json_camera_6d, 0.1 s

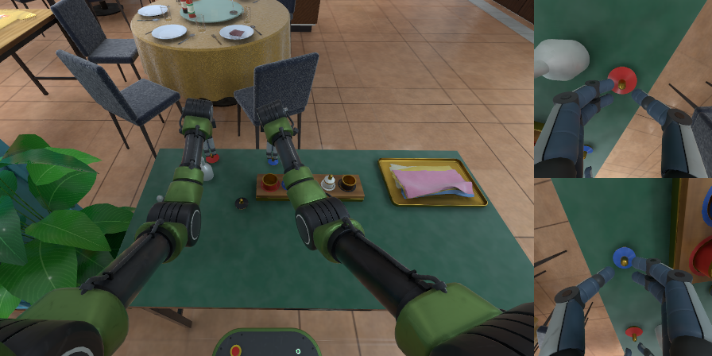R 24 -101 922, 1 61 79, -11 79 -61, 23, tips 0 -20 145, 12 20 146, -12 19 147. L -223 -113 934, 0 62 79, -29 -75 59, 24, tips 0 21 145, 12 -20 146, -12 -20 146. Base. Head 0 52. Camera 727, 0 -61 -79
{"right": {"position": [0.024, -0.101, 0.922], "rotation": [0.994, 0.083, -0.072, -0.110, 0.785, -0.609], "gripper": 0.023, "thumb": [0.000, -0.020, 0.145], "index": [0.012, 0.020, 0.146], "middle": [-0.012, 0.019, 0.147]}, "left": {"position": [-0.223, -0.113, 0.934], "rotation": [-0.958, 0.228, -0.174, -0.287, -0.755, 0.590], "gripper": 0.024, "thumb": [0.000, 0.021, 0.145], "index": [0.012, -0.020, 0.146], "middle": [-0.012, -0.020, 0.146]}, "base": [0.000, 0.000, 0.000], "head": [-0.002, 0.907]}

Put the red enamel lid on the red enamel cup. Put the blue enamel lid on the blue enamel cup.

{"right": {"position": [0.026, -0.091, 0.934], "rotation": [0.994, 0.085, -0.069, -0.110, 0.785, -0.610], "gripper": 0.017, "thumb": [0.000, -0.018, 0.145], "index": [0.012, 0.017, 0.146], "middle": [-0.012, 0.017, 0.146]}, "left": {"position": [-0.222, -0.105, 0.945], "rotation": [-0.958, 0.228, -0.174, -0.287, -0.755, 0.590], "gripper": 0.019, "thumb": [0.000, 0.018, 0.144], "index": [0.012, -0.018, 0.146], "middle": [-0.012, -0.018, 0.146]}, "base": [0.000, 0.000, 0.000], "head": [-0.002, 0.907]}
